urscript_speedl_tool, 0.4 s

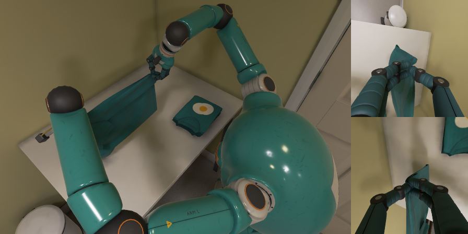R -82 543 714, -38 87 32, 67 49 -55, 0, tips 0 -6 143, 12 7 144, -12 8 145. L -328 542 416, -39 86 32, -67 -50 55, 0, tips 0 7 143, 12 -6 145, -12 -7 145. Base. Camera 1646, 0 75 66, 100 -1 0

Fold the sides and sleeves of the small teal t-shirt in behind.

speedl(in_tool([0.000, -0.025, 0.094, 0.00, 0.00, 0.00]), a=5) # right
rq_move(254) # right
set_thumb([0.000, 0.000, 0.000]) # right
set_index([0.000, 0.000, 0.000]) # right
set_middle([0.000, 0.000, 0.000]) # right
speedl(in_tool([-0.001, 0.026, 0.096, 0.00, 0.00, 0.00]), a=5) # left
rq_move(255) # left
set_thumb([0.000, 0.000, 0.000]) # left
set_index([0.000, 0.000, 0.000]) # left
set_middle([0.000, 0.000, 0.000]) # left
set_base([0.000, 0.000, 0.000])
